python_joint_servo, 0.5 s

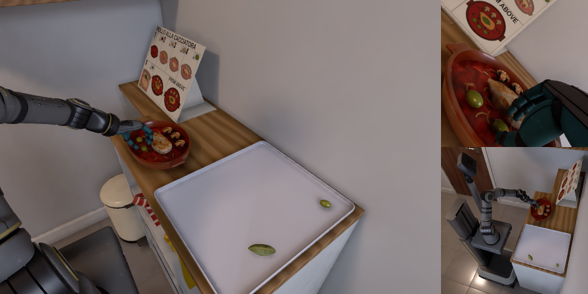R joints -107 36 -46 103 -34 37 96, 342 400 46, 20 0 -98, 98 1 20, 26, tips 13 20 105, 17 59 105, 3 59 105. Torso joints 505. Base. Camera 201 -261 524, 44 65 -62, 83 -56 -1
arm.servo_j([-1.869, 0.620, -0.805, 1.796, -0.601, 0.645, 1.671])
arm.gripper.move(0.026)
arm.move_thumb(0.013, 0.020, 0.105)
arm.move_index(0.017, 0.059, 0.105)
arm.move_middle(0.003, 0.059, 0.105)
torso.move(0.505)
base.move(0.000, 0.000, 0.000)

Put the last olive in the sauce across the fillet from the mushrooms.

arm.servo_j([-1.761, 0.393, -0.860, 1.913, -0.669, 0.649, 1.402])
arm.gripper.move(0.028)
arm.move_thumb(0.013, 0.019, 0.105)
arm.move_index(0.017, 0.060, 0.105)
arm.move_middle(0.003, 0.061, 0.105)
